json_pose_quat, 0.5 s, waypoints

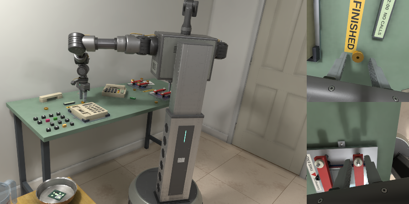R 441 -104 58, 0 0 -100, -76 -65 0, 28. L 289 602 34, 0 0 -100, 89 46 0, 46. Base. Camera -1465 615 692, 90 -27 -35, -25 -96 10
{"right": {"position": [0.441, -0.104, 0.058], "rotation": [0.000, -0.908, 0.419, 0.002], "gripper": 0.028}, "left": {"position": [0.289, 0.602, 0.034], "rotation": [0.000, -0.519, -0.855, 0.000], "gripper": 0.046}, "base": [0.000, 0.000, 0.000]}

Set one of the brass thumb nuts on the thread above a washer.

{"right": {"position": [0.440, -0.104, 0.058], "rotation": [-0.002, -0.908, 0.419, 0.004]}, "left": {"position": [0.289, 0.603, 0.016], "rotation": [0.000, -0.523, -0.852, -0.001], "gripper": 0.017}, "base": [0.000, 0.000, -0.001]}
